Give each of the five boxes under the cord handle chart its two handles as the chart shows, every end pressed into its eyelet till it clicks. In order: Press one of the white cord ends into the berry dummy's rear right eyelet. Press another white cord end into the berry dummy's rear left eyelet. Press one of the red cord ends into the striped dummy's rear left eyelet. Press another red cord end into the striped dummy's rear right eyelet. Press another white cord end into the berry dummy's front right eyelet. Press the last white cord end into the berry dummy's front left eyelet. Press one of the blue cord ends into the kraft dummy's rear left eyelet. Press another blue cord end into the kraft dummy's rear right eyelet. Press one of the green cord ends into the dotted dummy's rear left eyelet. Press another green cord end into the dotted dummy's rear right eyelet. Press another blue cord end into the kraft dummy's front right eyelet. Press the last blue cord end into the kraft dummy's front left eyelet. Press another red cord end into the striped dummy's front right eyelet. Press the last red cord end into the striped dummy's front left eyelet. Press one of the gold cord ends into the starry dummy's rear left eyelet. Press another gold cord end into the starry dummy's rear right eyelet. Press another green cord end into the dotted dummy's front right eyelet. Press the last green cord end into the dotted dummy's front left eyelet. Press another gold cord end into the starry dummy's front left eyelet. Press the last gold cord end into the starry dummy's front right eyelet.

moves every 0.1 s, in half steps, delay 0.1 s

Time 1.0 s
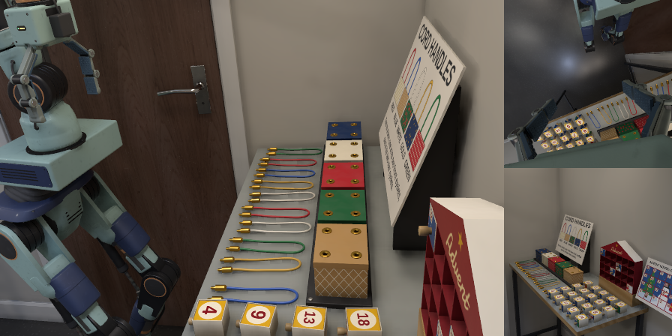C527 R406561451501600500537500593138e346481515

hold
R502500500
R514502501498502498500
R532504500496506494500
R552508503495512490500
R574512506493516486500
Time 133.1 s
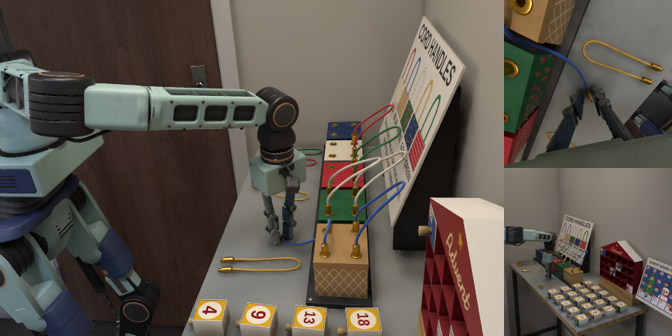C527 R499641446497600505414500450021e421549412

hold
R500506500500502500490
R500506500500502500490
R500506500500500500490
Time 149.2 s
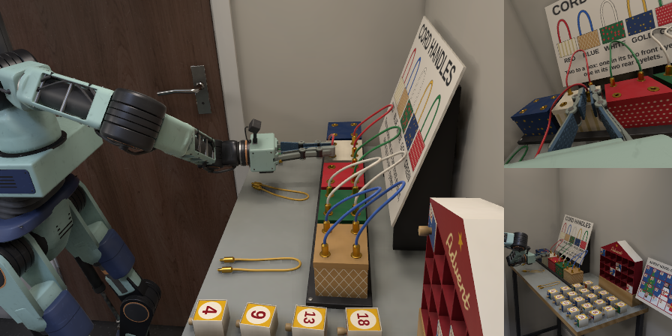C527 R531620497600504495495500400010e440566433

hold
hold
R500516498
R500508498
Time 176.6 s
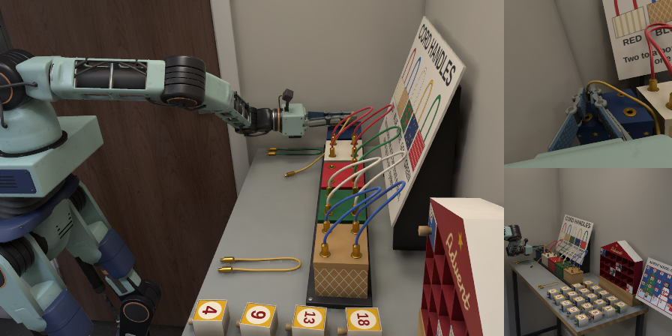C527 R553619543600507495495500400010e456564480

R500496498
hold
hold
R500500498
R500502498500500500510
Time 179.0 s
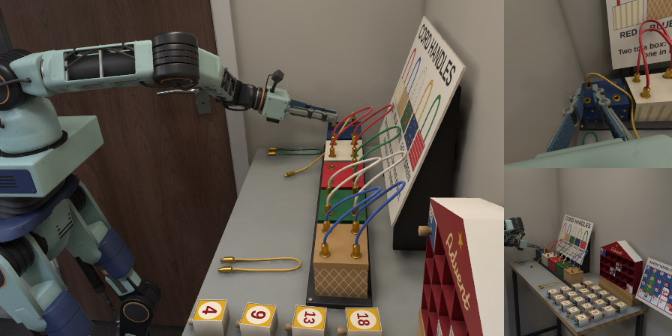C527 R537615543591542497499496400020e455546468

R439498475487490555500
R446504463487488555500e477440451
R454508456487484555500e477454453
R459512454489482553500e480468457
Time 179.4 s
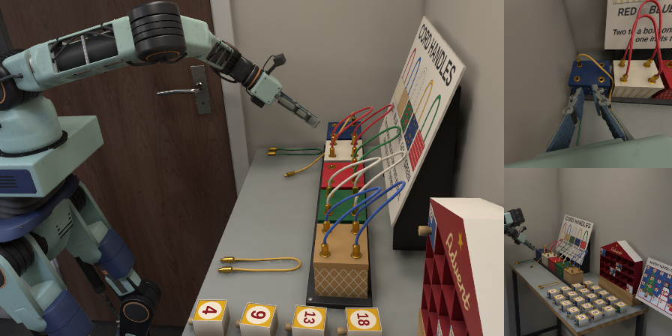C527 R525615535568574499511488401020e450533458

R461514454491480553500e484482465
R464520456491478553500e490500472
R468524456493478552500e497514482
R470532458493480552500e506530496
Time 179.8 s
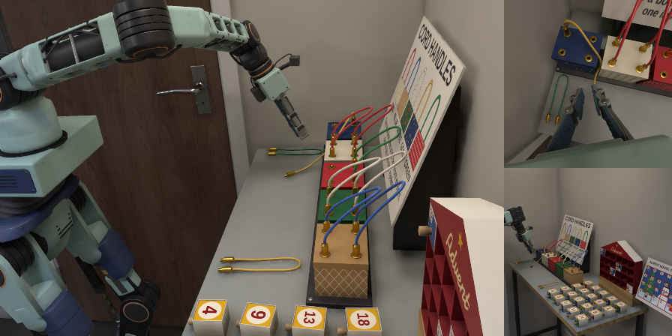C527 R517620525535594501531490405020e448532452

R472534463493480550500e513538511
R476534471494484544500e517542523
R481528479494488534500
R487522485493492524500
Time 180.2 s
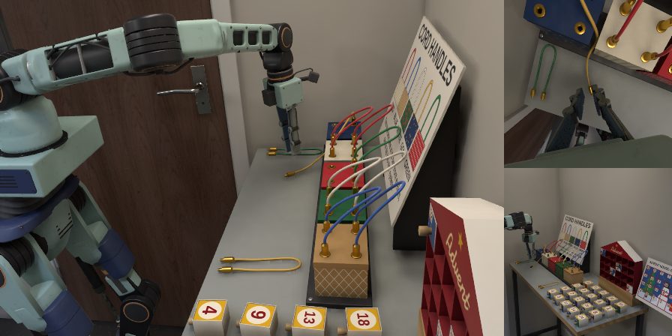C527 R511626519503600500544498410020e451540456

R491516490495494516500
R496510494496496508500
R498504494496498504500
hold
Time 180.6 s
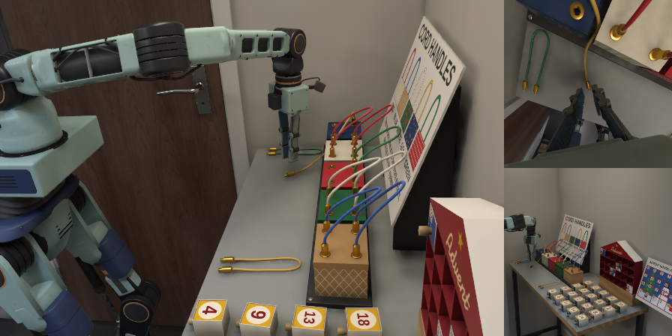C527 R510629517495600497547500412020e452543459

hold
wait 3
R500500498
hold
hold
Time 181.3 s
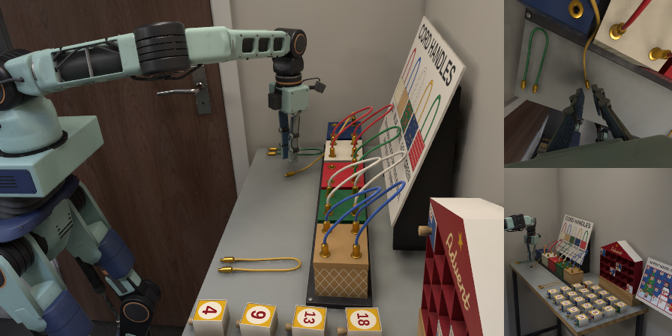C527 R510629517494600496547499412020e452543459

hold
R504512504500502502500
R508524506502504502500
R510536505500506502500
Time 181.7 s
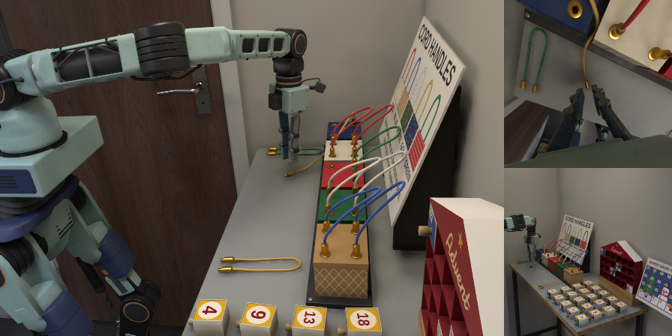C527 R511630517494600497546500411021e453545461

R510540503500508502500
R506540504500506500500
R502534502500504500500
R500522500
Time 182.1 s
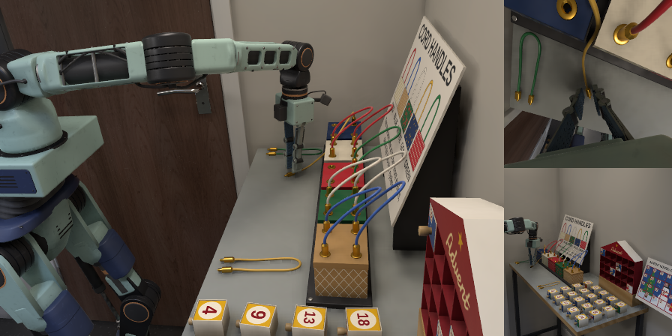C527 R512639518492600497542501409020e454549463

R500514500
R500508500
hold
hold
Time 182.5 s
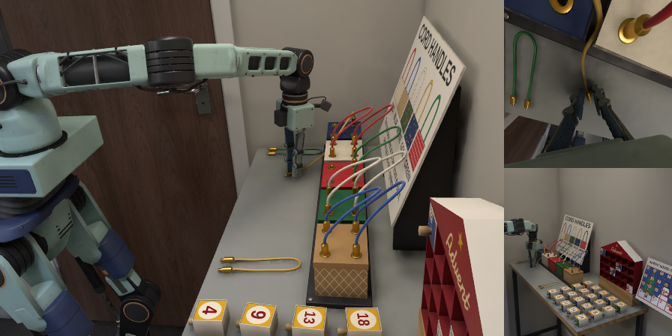C527 R512641518493600497541500409020e454550464

R500506500500500500480
hold
hold
hold
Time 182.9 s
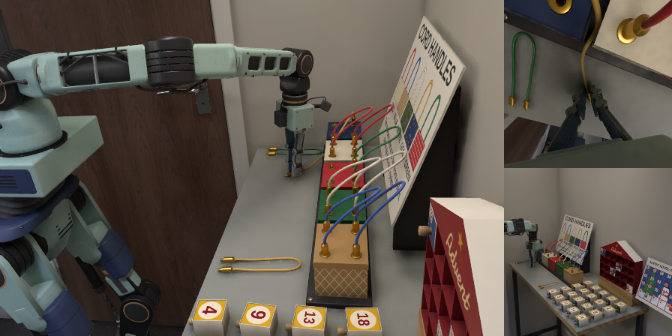C527 R513641518493600497541500409011e454550463

hold
hold
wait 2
R500488504502500498500
R502470506504504492500
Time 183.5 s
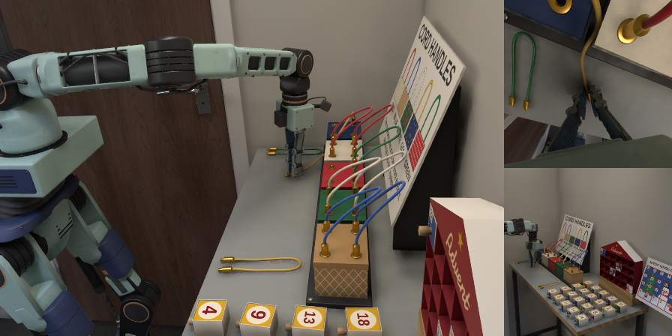C527 R512641518493600497541500409010e454549463

R504446506509510477500e485462451
R505430510514514467500
R505418510516518459500
R503418512516518457500
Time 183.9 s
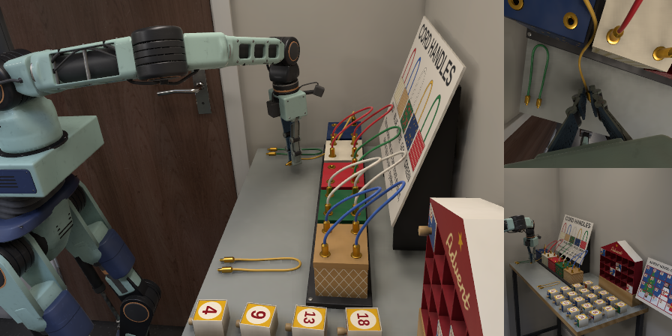C527 R514628520513599504534499406010e448538450

R505420514516518455500e461436450
R509420514514518455500e464442464
R517424513512520455500e473450483
R529430512510520455500e484462499
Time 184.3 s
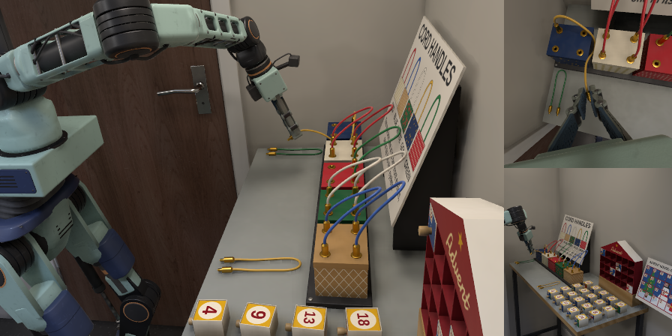C527 R515611523546588510520500402010e441525442

R545442512507520454500e499482512
R561456511505520452500e513504521
R573472508503520452500e528528531
R578486506501518452500e536548538
